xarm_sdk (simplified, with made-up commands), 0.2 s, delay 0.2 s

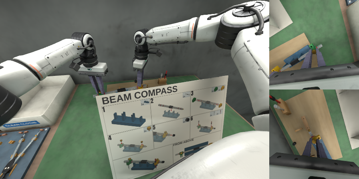R 553 -258 103, 0 0 -100, -72 69 0, 19. L 582 -18 104, 0 0 -100, 53 85 0, 19. Base. Head -25 42. Camera 146 -35 463, 68 -31 -67, -42 -91 0
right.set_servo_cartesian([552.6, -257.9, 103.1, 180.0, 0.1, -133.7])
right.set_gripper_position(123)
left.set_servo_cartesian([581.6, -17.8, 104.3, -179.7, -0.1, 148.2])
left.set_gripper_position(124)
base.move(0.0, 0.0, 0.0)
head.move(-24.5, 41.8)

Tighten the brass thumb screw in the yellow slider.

right.set_servo_cartesian([552.6, -257.9, 103.1, 180.0, 0.1, -133.6])
right.set_gripper_position(223)
left.set_servo_cartesian([581.6, -18.1, 104.4, -179.7, -0.1, 148.2])
left.set_gripper_position(198)
base.move(-0.1, 0.0, 0.0)
